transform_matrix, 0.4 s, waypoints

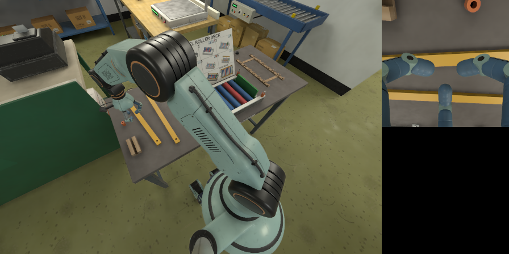R 530 241 84, -1 0 -100, 91 -42 0, 30, tips 0 -23 133, 20 12 133, -20 11 133. Base. Head -31 60. Camera 30 176 645, 43 -26 -87, -51 -86 0
matrix: 0.421 0.907 -0.005 0.530 0.907 -0.421 -0.002 0.241 -0.004 -0.004 -1.000 0.084; gripper: 0.030; thumb: 0.000 -0.023 0.133; index: 0.020 0.012 0.133; middle: -0.020 0.011 0.133
base: 0.000 0.000 0.000
head: -0.539 1.050

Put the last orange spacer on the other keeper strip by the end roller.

matrix: 0.410 0.912 0.001 0.564 0.912 -0.410 -0.003 0.300 -0.002 0.002 -1.000 0.075; index: 0.019 0.011 0.133
head: -0.537 1.050
